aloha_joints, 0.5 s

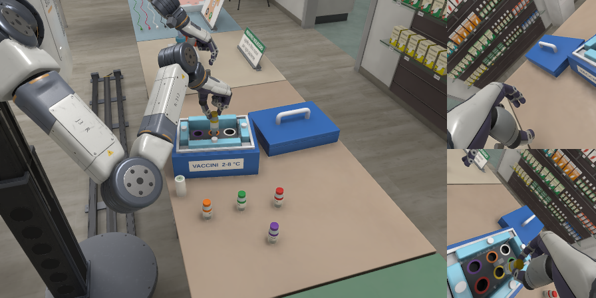R joints 34 33 -48 123 26 -87 40, 484 -89 185, 0 0 -100, 95 33 0, 7, tips 16 32 124, 16 62 125, 7 45 63, -10 43 56, -22 42 51. L joints 97 60 -119 119 44 -48 69, 520 233 193, 0 0 -100, -98 19 0, 52, tips 15 -13 125, 24 -80 125, 6 -80 125, -10 -40 66, -21 -39 59. Torso joints 856. Base. Camera 295 -889 728, 20 75 -64, 96 -27 -1
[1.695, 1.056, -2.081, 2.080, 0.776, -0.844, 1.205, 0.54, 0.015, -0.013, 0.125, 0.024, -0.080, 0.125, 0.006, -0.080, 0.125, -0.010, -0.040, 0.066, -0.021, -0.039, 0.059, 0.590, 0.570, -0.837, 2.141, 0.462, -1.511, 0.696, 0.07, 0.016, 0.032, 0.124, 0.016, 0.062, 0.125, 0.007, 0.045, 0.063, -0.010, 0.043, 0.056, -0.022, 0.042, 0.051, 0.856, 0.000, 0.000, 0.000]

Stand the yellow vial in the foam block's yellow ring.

[1.700, 1.058, -2.080, 2.083, 0.781, -0.846, 1.201, 0.54, 0.015, -0.013, 0.125, 0.024, -0.080, 0.125, 0.007, -0.081, 0.125, -0.010, -0.040, 0.065, -0.021, -0.040, 0.059, 0.545, 0.581, -0.886, 2.080, 0.410, -1.413, 0.701, 0.00, 0.017, 0.042, 0.121, 0.017, 0.052, 0.122, 0.007, 0.045, 0.063, -0.010, 0.043, 0.055, -0.021, 0.042, 0.051, 0.854, 0.000, 0.000, 0.000]
